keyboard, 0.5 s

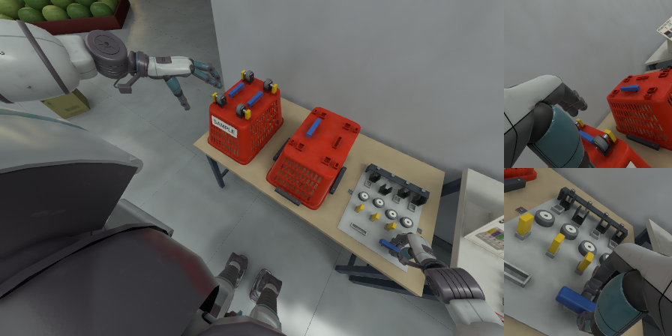R 597 777 51, 0 100 1, 60 0 80, 14, tips 21 39 153, 30 73 155, 6 74 154. L -179 393 517, 40 91 14, -85 42 -32, 119, tips 21 14 152, 30 -130 154, 6 -130 154. Base. Camera 809, 0 87 49, 100 0 0

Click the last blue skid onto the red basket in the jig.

R> a9 r67 w15 q5 x14 thumb 0 4 -2 index 0 -5 -2 middle 0 -3 0
